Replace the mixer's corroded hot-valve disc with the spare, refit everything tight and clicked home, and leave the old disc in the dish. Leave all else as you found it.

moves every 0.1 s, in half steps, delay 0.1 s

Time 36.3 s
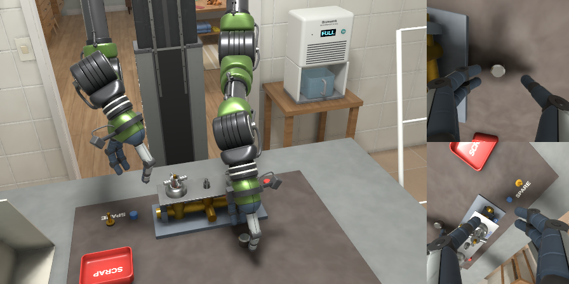C530 R454626438499600501418499557055t500463645i512535646m488535647e419602526 L513654419498600507532507405064t500545646i512465646m488465646e515583517

R605500530500490500500 L493398564498464498500t500494500
R579500521500492500500 L491396574498458498500
R548500512 L489400580498454496500
R522500507 L489406582498452498500
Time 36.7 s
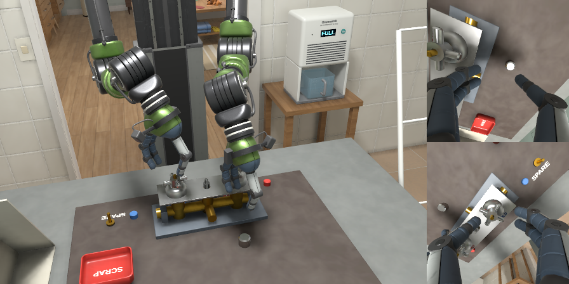C530 R471626442498600501415498553055t500463645i512535646m488535647e424601526 L512636429498600504551504414056t500537646i512464646m488464646e514590527

L488432586500448498500
L488462590500446498500
L489490582500452498500
L491508566500462498500
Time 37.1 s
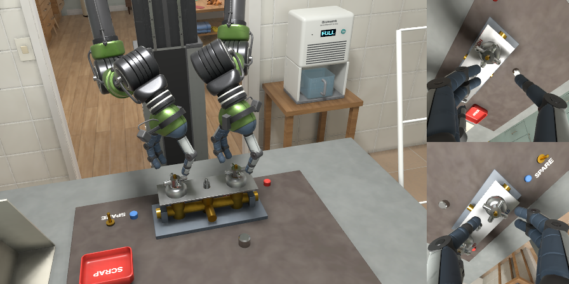C530 R473626443498600501415498553055t500463645i512535646m488535647e425601525 L510625442498600502572503431056t500537646i512464646m488464646e512595535

L496512542500476498500
hold
hold
hold
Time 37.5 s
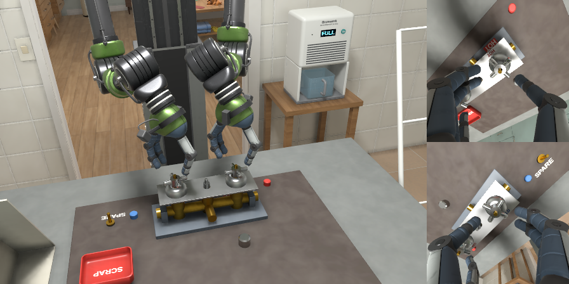C530 R473626443499600501415498553055t500463645i512535646m488535647e425601525 L509626451499600501583501444056t500537646i512464646m488464646e512598541

hold
R500516504500478500500 L498516504500492500500
R500534504500460500500 L498534506500484502500
R500542504500460500500 L498544506500484502500
